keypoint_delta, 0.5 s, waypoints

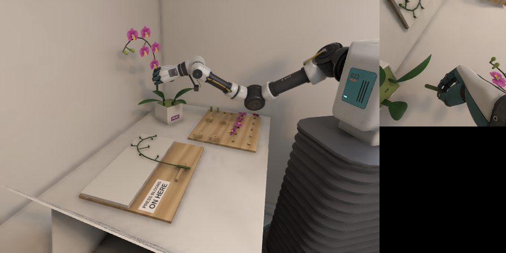R -158 298 1057, -66 41 63, -70 0 -72, 3, tips 15 37 124, 22 57 126, 4 53 124, -12 49 121, -28 54 109. Base. Camera 1333, 1 46 89, 100 -2 0

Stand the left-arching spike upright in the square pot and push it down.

R500500501497500495503500502t502513495i499490496m500496498r500499499l500499500 B479471490
